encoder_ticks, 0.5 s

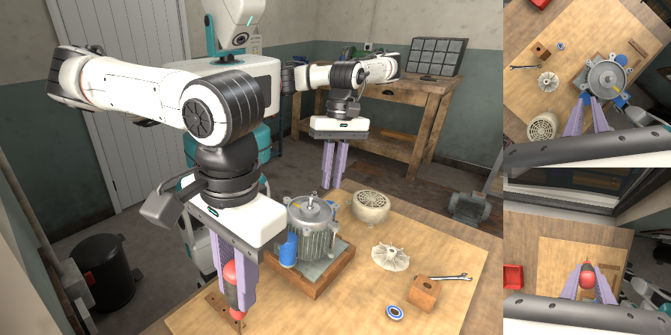R joints 120 31 -124 58 -60 90 99, 583 -299 260, 0 0 -100, -98 -18 0, 29. L joints 102 35 -88 111 98 -85 -131, 424 78 212, 11 -15 -98, -47 -88 8, 18. Torso joints 389. Base. Camera 808 -420 597, -73 49 -49, 57 82 -2
3408,2395,643,2705,1370,3070,3179,29,3203,2446,1049,3316,3159,1081,561,18,389,0,0,2048

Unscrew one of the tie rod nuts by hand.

3409,2396,642,2707,1370,3069,3180,0,3168,2435,1055,3395,3112,1109,295,18,390,0,0,2048
